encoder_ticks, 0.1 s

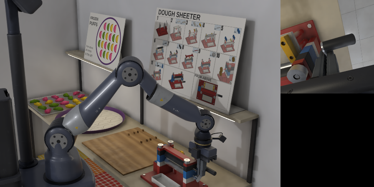R joints 25 51 68 0 61 -35, 555 -226 907, 0 0 -100, 17 -98 0, 3. Torso joints 514. Base. Camera -227 -1352 1669, 40 87 -31, 91 -42 0
2329,2630,2824,2052,2737,1651,3,514,0,0,2048

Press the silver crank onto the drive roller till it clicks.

2329,2630,2823,2051,2739,1652,0,514,0,0,2048
